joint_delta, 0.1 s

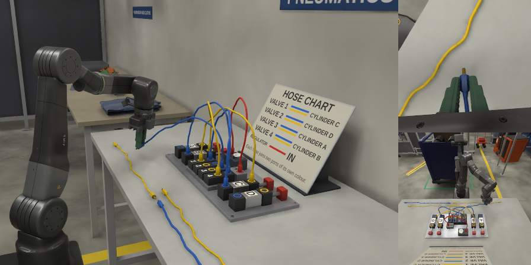R joints -40 23 77 9 79 88, 440 284 58, -8 14 -99, 76 65 3, 14. Torso joints 282. Base. Camera 69 -1106 551, 39 87 -30, 92 -40 2

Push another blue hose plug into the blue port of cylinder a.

R483509489402498518486 B500500500
